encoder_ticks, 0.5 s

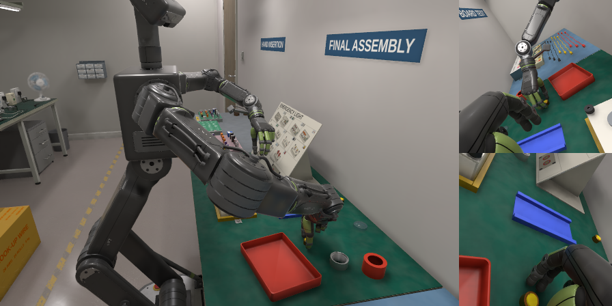R joints 63 64 -92 92 112 -39 -61, 439 -275 18, 0 0 -100, 36 93 0, 35, tips 14 22 124, 24 72 126, 7 72 125, -9 40 65, -21 39 59. L joints 86 53 -104 114 127 -30 -49, 382 55 176, -7 -34 -94, -14 93 -33, 61, tips 15 -9 125, 23 -85 126, 6 -84 125, -10 -40 66, -22 -39 60. Torso joints 459. Base. Camera 93 -901 564, 17 92 -37, 98 -18 -1
2765,2775,1000,3091,3323,1600,1356,35,14,22,124,24,72,126,7,72,125,-9,40,65,-21,39,59,3029,2655,868,3348,3493,1706,1490,61,15,-9,125,23,-85,126,6,-84,125,-10,-40,66,-22,-39,60,459,0,0,2048

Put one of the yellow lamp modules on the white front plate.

2763,2774,1001,3090,3322,1602,1355,26,15,26,124,24,66,125,7,68,125,-9,40,66,-21,39,59,3029,2655,868,3348,3493,1705,1490,61,15,-9,125,23,-85,125,6,-84,125,-10,-40,66,-21,-39,60,459,0,0,2048
